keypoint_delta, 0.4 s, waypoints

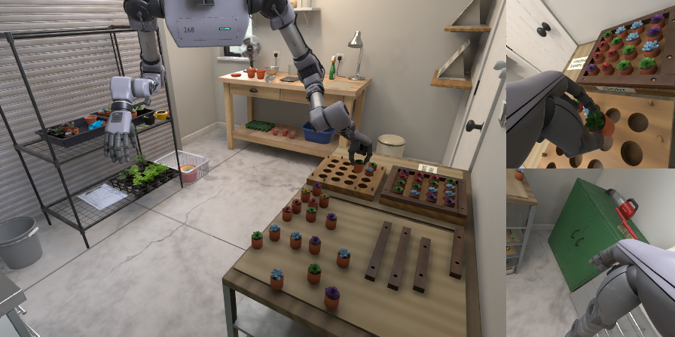R -434 408 919, 0 100 0, 6 0 -100, 96, tips 15 -12 123, 26 105 124, 5 106 125, -16 106 122, -40 102 103. L 392 509 1008, 0 100 -1, -97 0 -26, 16, tips 14 -26 124, 22 -68 125, 5 -45 62, -12 -43 56, -28 -41 51. Base. Camera 622, -1 46 89, 100 2 0

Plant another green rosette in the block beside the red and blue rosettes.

R500500500500500500500500500 L520502567514501504485501499t502489498i499510497m500500500r500500500l500501501 B500500500
